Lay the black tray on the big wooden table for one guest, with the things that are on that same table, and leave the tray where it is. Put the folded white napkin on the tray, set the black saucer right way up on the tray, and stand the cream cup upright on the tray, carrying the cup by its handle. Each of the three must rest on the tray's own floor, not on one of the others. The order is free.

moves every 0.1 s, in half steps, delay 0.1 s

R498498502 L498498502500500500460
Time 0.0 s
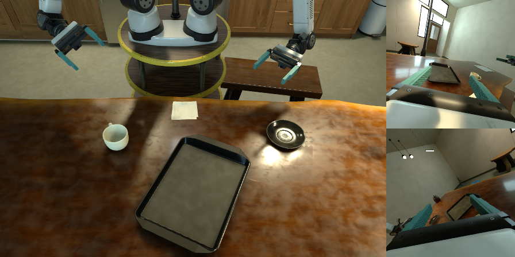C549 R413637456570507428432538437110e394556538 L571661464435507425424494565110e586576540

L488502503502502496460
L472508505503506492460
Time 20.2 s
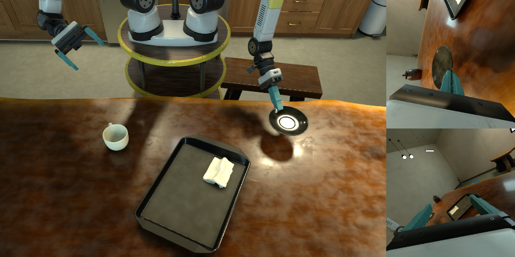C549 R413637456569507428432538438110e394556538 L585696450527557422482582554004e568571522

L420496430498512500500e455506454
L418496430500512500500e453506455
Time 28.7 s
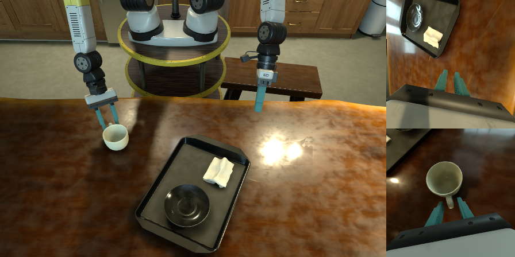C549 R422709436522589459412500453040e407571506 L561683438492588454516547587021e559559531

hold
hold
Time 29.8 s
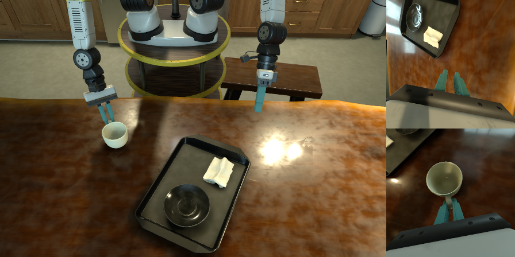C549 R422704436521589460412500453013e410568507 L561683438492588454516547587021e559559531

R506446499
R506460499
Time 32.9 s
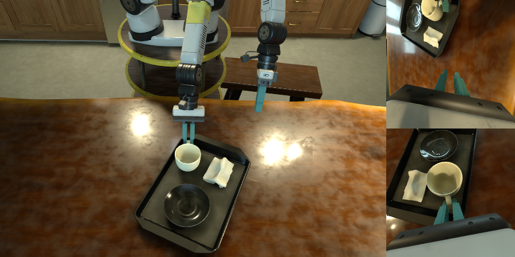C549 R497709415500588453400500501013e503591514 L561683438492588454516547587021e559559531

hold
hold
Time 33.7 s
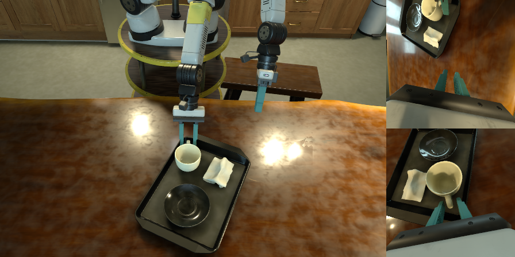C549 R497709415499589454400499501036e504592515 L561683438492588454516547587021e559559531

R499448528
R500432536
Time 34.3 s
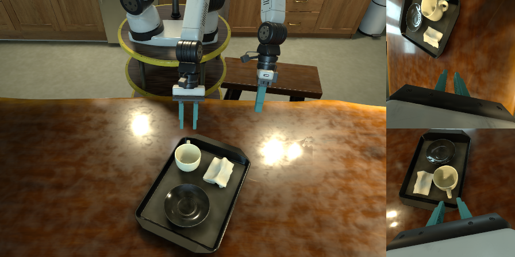C549 R497690426499589454400500501036e504578529 L561683438491588454516547587021e559559531

R463460570
R464470564500502500500
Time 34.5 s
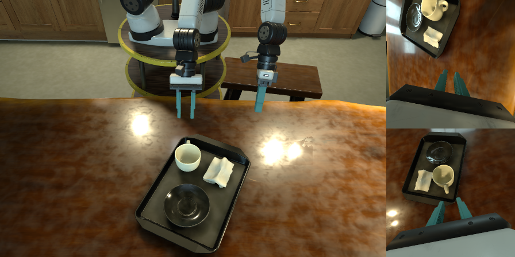C549 R494684433499589454400500501036e501571536 L561683438491588454516547587021e559559531

R471480547
R481486532500500500500
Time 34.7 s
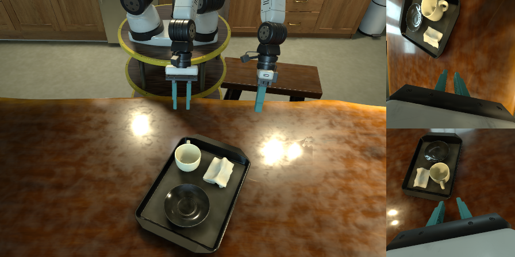C549 R490681440499589454400500502036e497565541 L561683438491588454516547587021e559559531

R490494517
hold
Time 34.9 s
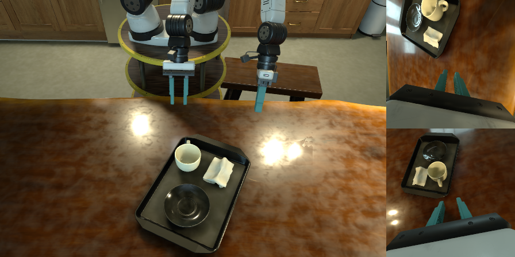C549 R488679444499589454400500502036e495563543 L561683438491588454516547587021e559559531

hold
hold
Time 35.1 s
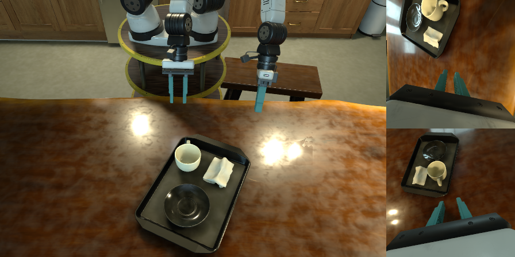C549 R487679444499589454400500502036e495562544 L561683438491588454516547587021e559559531

hold
hold
hold
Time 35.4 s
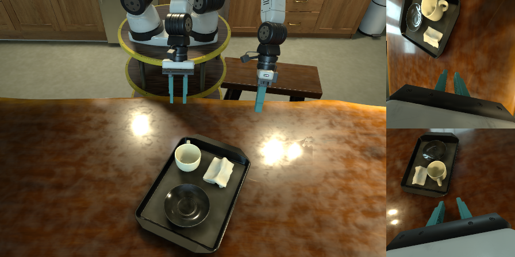C549 R487679444499589454400500502036e495562544 L561683438492588454516547587021e559559531

R496498500
hold
hold
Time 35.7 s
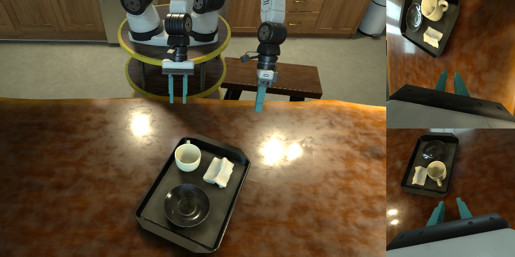C549 R487679444499589454400500502036e495562543 L561683438492588454516547587021e559559531

hold
hold
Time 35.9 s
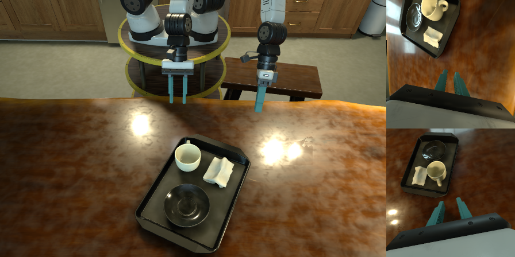C549 R487679444499589454400500502036e495562543 L561683438492588454516547587021e559559531

hold
hold
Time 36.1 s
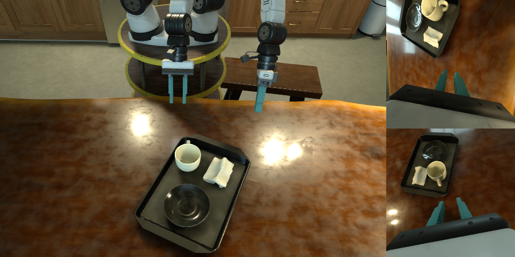C549 R487679444499589454400500502036e495562543 L561683438492588454516547587021e559559531

hold
hold
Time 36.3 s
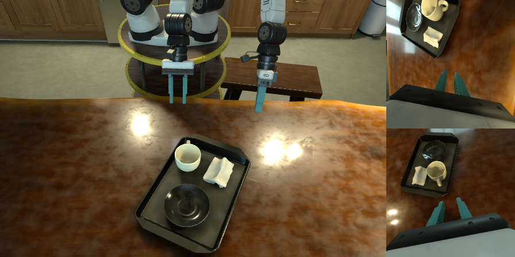C549 R487679444499589454400500502036e495562543 L561683438492588454516547587021e559559531

hold
hold
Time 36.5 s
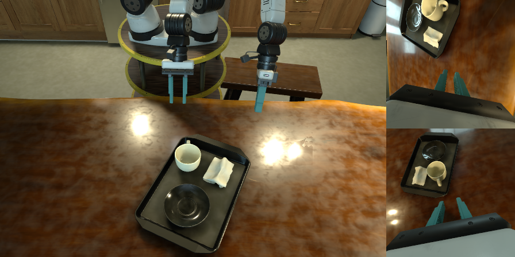C549 R487679444499589454400500502036e495562543 L561683438492588454516547587021e559559531

done
